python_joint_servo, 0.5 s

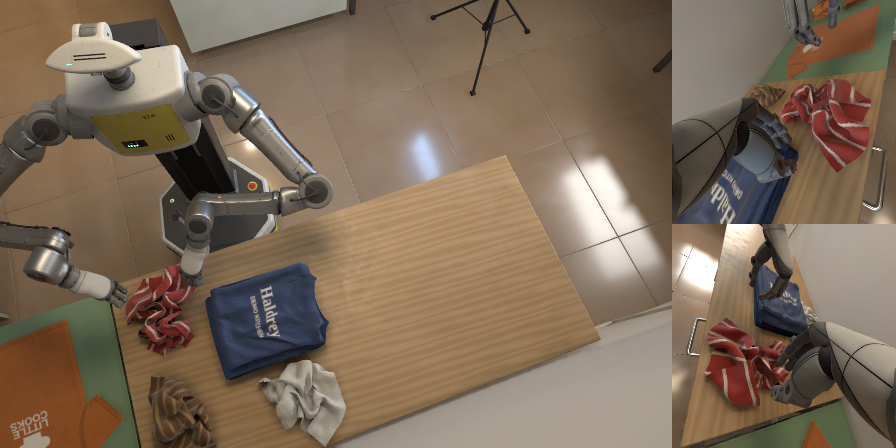R joints 36 63 -38 134 66 -66 2, 531 -195 999, 11 -7 -99, 43 90 -1, 32, tips 15 26 134, 25 75 135, 6 75 135, -11 76 132. L joints 52 47 -73 138 28 -79 68, 492 49 954, 0 1 -100, -85 52 1, 27, tips 15 -29 134, 25 -72 135, 6 -73 135, -11 -74 131. Torso joints 771. Base. Camera 944 396 2459, -32 7 -94, 20 98 0
right.servo_j([0.625, 1.104, -0.667, 2.345, 1.149, -1.150, 0.038])
right.gripper.move(0.032)
right.move_thumb(0.015, 0.026, 0.134)
right.move_index(0.025, 0.075, 0.135)
right.move_middle(0.006, 0.075, 0.135)
right.move_ring(-0.011, 0.076, 0.132)
left.servo_j([0.906, 0.819, -1.274, 2.400, 0.484, -1.381, 1.189])
left.gripper.move(0.027)
left.move_thumb(0.015, -0.029, 0.134)
left.move_index(0.025, -0.072, 0.135)
left.move_middle(0.006, -0.073, 0.135)
left.move_ring(-0.011, -0.074, 0.131)
torso.move(0.771)
base.move(0.000, 0.000, 0.000)

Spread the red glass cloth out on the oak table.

right.servo_j([0.525, 1.108, -0.734, 2.427, 1.065, -1.037, -0.228])
right.gripper.move(0.033)
right.move_thumb(0.014, 0.026, 0.134)
right.move_ring(-0.011, 0.075, 0.132)
left.servo_j([0.877, 0.794, -1.295, 2.376, 0.437, -1.379, 1.195])
left.move_middle(0.006, -0.072, 0.135)
left.move_ring(-0.011, -0.073, 0.131)
